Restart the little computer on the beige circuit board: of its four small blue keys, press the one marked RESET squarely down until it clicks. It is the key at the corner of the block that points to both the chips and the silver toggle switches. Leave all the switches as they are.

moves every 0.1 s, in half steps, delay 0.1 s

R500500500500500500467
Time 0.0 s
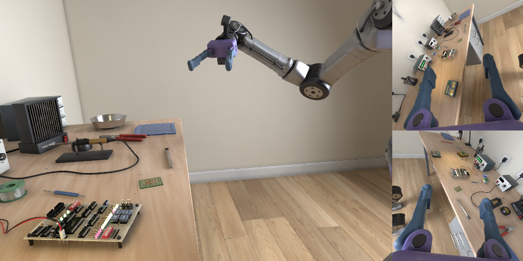C516 R509508433456541420412498547100e602526467 L540507281451537579586533538100e624536210

R495504489503500500500
R484508472506502501460
R472514451508504501460
R462522431511506502460
R456528419513508501460
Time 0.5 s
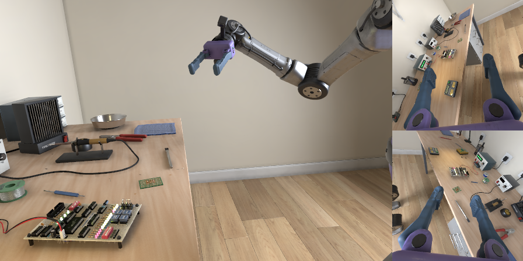C516 R505511425455545423413495549055e600526467 L540507281451537579586533538100e624536210

R450532410516508501460
R447534407518508501481e447502482
R446536406517510503500e439512470
R446538406517510503500e436516463
R449542409517508503500e433518452
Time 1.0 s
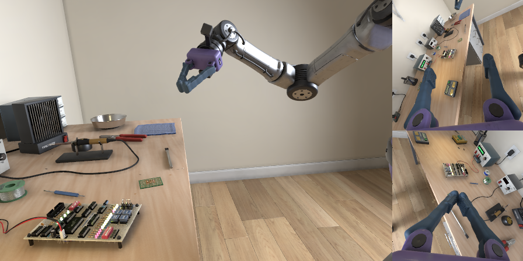C516 R491520400449556434417487554000e587526463 L540507281451537579586533539100e624536210

R450544408517508503500e435522441
R449546409517510503500
R450550410517510503500
R451554412517508503500
R451558412517508503500
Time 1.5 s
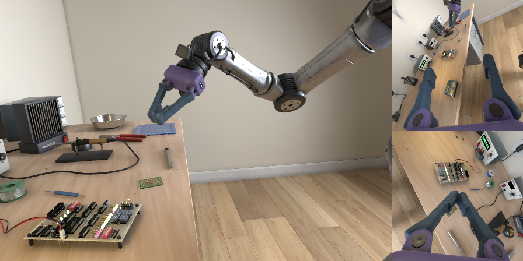C516 R478532378444563447421477557000e570531447 L540507281451537579586533539100e624536210

R452560414517510500500
R459560423516508501500
R466556436514506502500
R472546451511506502500
R479534464508506501500
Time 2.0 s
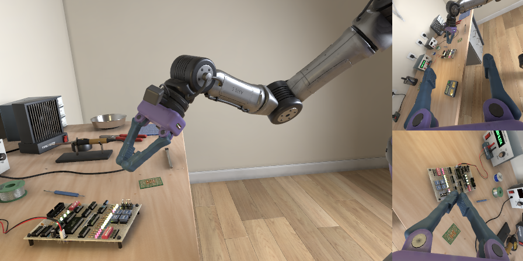C516 R466549355440570462425467557000e558534427 L540507281451537579586533538100e624536210

R489524478
hold
R500502500
hold
hold
R497508492502500499500
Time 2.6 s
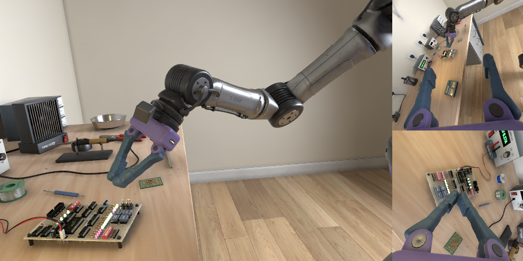C516 R463552351439571465427465558000e556535421 L540507281451537579586533538100e624536210

R494518478
R493526473
R493532480501500502500
R496532491
R499524496
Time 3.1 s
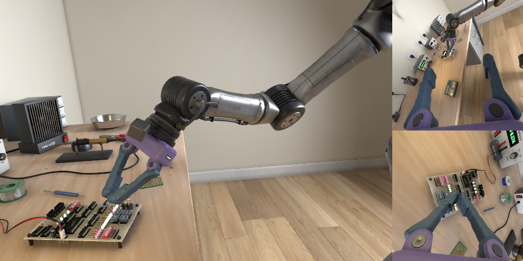C516 R462558347439571466427464558000e555536416 L540507281451537579586533538100e624536210

R500516500
R500512500
R501508502
R501508502
hold
hold
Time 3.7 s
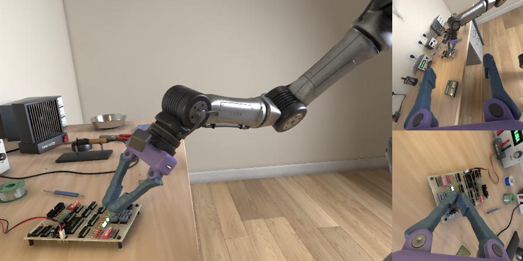C516 R462562346438571466427464558000e556537416 L540507281451537579586533538100e624536210

R501492502e499502496
R503474500
R506448501
R510432507500500500540
R523424515500500500540
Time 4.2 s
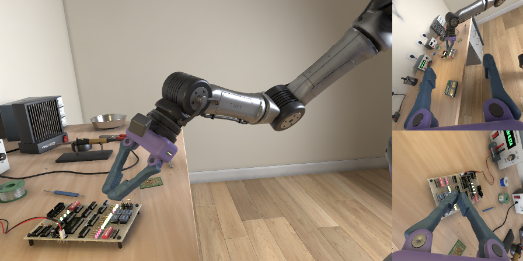C516 R463554346438571466427464558000e555536416 L540507281451537579586533538100e624536210

R538422522499500498540
R550428528500500500540
R556438529500500500540
R550456528502500499540e513500528
R541472522500500497518
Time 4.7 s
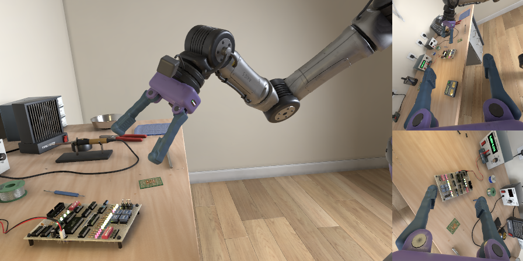C516 R475535353438571466427464558092e555533425 L540507281451537579586533538100e624536210

R524486512
R507496502500500500500
hold
hold
hold
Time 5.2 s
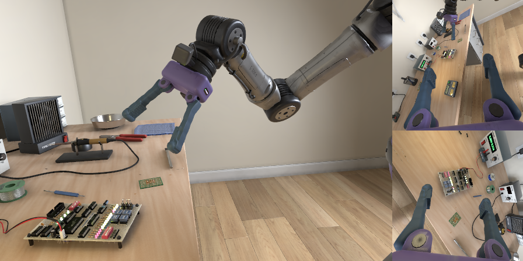C516 R479532355439571466427464558100e557533428 L540507281451537579586533538100e624536210

hold
hold
hold
hold
hold
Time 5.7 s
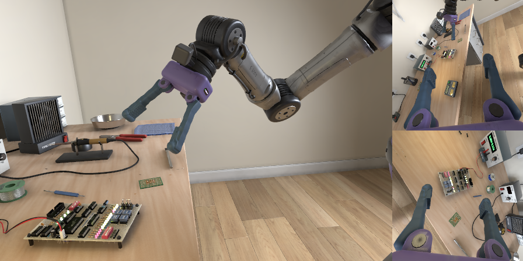C516 R479532355439571466427464558100e557533428 L540507281451537579586533538100e624536210

hold
hold
hold
hold
hold
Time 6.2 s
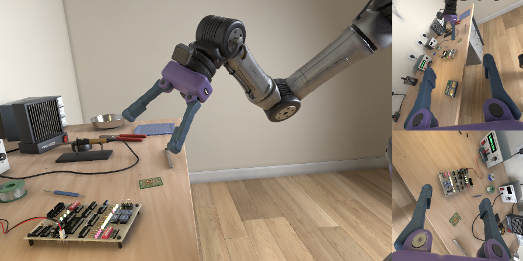C516 R479532355439571466427464558100e557533428 L540507281451537579586533538100e624536210

done
